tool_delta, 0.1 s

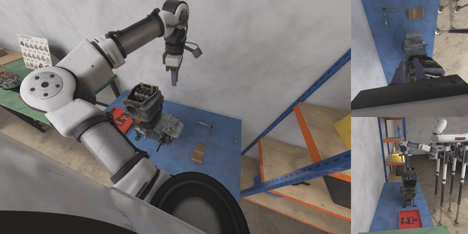R -3 295 458, -1 100 1, -19 1 -98, 24. Base. Head 21 50. Camera 792, 0 77 64, 100 0 0

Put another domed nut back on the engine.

R562506499500501490500 E501500
